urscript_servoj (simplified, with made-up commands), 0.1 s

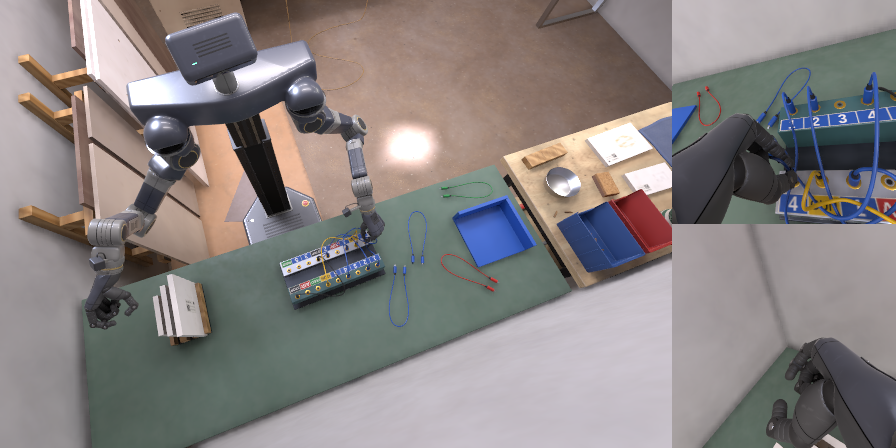R joints 63 60 -34 108 28 -92 85, 556 -434 1285, 74 22 -64, 30 -96 1, 15, tips 17 26 106, 17 68 107, 6 44 74, -10 40 66, -22 40 59. L joints 95 42 -97 110 28 -62 47, 478 320 960, 11 -25 -96, -91 -43 0, 0, tips 15 -36 124, 17 -54 126, 6 -44 65, -10 -42 58, -22 -41 52. Torso joints 694. Base. Camera 782 64 2131, -32 13 -94, 34 94 1
right: servoj([1.0996, 1.0430, -0.5987, 1.8782, 0.4835, -1.6118, 1.4816])
right: rq_move(216)
right: set_thumb([0.017, 0.026, 0.106])
right: set_index([0.017, 0.068, 0.107])
right: set_middle([0.006, 0.044, 0.074])
right: set_ring([-0.010, 0.040, 0.066])
right: set_little([-0.022, 0.040, 0.059])
left: servoj([1.6591, 0.7300, -1.6973, 1.9223, 0.4922, -1.0780, 0.8129])
left: rq_move(255)
left: set_thumb([0.015, -0.036, 0.124])
left: set_index([0.017, -0.054, 0.126])
left: set_middle([0.006, -0.044, 0.065])
left: set_ring([-0.010, -0.042, 0.058])
left: set_little([-0.022, -0.041, 0.052])
set_torso([0.694])
set_base([0.000, 0.000, 0.0000])

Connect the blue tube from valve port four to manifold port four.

right: rq_move(215)
right: set_thumb([0.018, 0.026, 0.106])
left: servoj([1.6711, 0.7324, -1.6998, 1.9059, 0.5049, -1.0593, 0.7940])
left: rq_move(254)
left: set_thumb([0.016, -0.043, 0.122])
left: set_index([0.018, -0.046, 0.123])
left: set_ring([-0.010, -0.042, 0.057])
left: set_little([-0.021, -0.042, 0.052])
set_base([0.000, 0.000, -0.0003])
